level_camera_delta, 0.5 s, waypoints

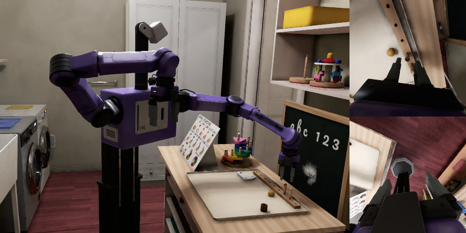R -30 247 1102, 0 100 0, -69 0 -72, 94. L 568 597 1458, 0 100 0, 94 0 -34, 36. Base. Camera 1505, 1 21 98, 100 -3 0

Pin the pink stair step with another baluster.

R500500500 L498556501500500500500 B500500500
